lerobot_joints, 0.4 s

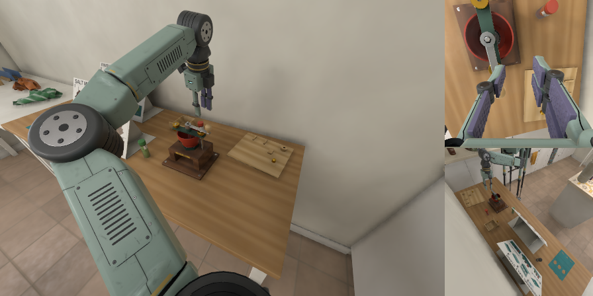R joints -51 113 75 78 77 100 -88, 806 78 252, 20 2 -98, 81 -56 15, 37. Torso joints 615. Base. Camera 241 0 534, 76 1 -64, 1 -100 0
{"j1.pos": -50.9, "j2.pos": 113.3, "j3.pos": 74.5, "j4.pos": 77.9, "j5.pos": 76.8, "j6.pos": 99.9, "j7.pos": -87.9, "grip.pos": 31, "t1.pos": 614.9, "forward.pos": 0.0, "left.pos": 0.0, "turn_left.pos": 0.0}

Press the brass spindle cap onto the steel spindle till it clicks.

{"j1.pos": -48.2, "j2.pos": 112.6, "j3.pos": 74.2, "j4.pos": 89.0, "j5.pos": 80.5, "j6.pos": 92.2, "j7.pos": -89.6, "grip.pos": 31, "t1.pos": 614.9, "forward.pos": 0.0, "left.pos": 0.0, "turn_left.pos": 0.0}
